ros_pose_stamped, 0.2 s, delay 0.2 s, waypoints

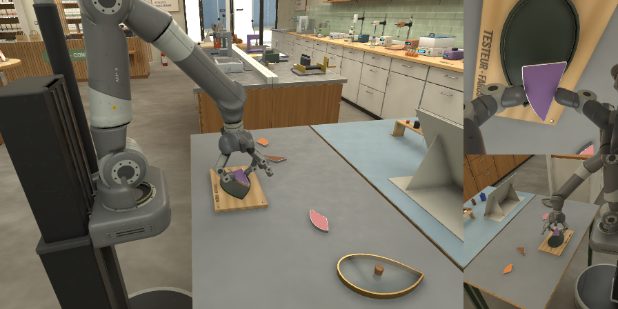R 409 74 65, 10 1 -100, 99 13 10, 34, tips 0 -30 158, 30 98 175, 0 27 161, -30 98 175. Base. Camera 166 -755 570, 23 87 -44, 96 -27 -3
pose: {position: {x: 0.4095, y: 0.0745, z: 0.0647}, orientation: {x: 0.659, y: 0.750, z: 0.037, w: 0.032}}
gripper: {position: 0.0338}
thumb: {thumb_x: 0.0000, thumb_y: -0.0300, thumb_z: 0.1583}
index: {index_x: 0.0303, index_y: 0.0976, index_z: 0.1753}
middle: {middle_x: 0.0000, middle_y: 0.0270, middle_z: 0.1606}
ring: {ring_x: -0.0303, ring_y: 0.0976, ring_z: 0.1753}
base: {forward: 0.0000, left: 0.0000, turn_left: 0.000}

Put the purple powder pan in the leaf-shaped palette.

pose: {position: {x: 0.3840, y: 0.0786, z: 0.0438}, orientation: {x: 0.676, y: 0.736, z: 0.030, w: 0.031}}
gripper: {position: 0.0200}
thumb: {thumb_x: 0.0000, thumb_y: -0.0234, thumb_z: 0.1558}
index: {index_x: 0.0303, index_y: 0.0946, index_z: 0.1763}
middle: {middle_x: 0.0000, middle_y: 0.0170, middle_z: 0.1561}
ring: {ring_x: -0.0303, ring_y: 0.0946, ring_z: 0.1763}
base: {forward: 0.0003, left: 0.0000, turn_left: 0.000}
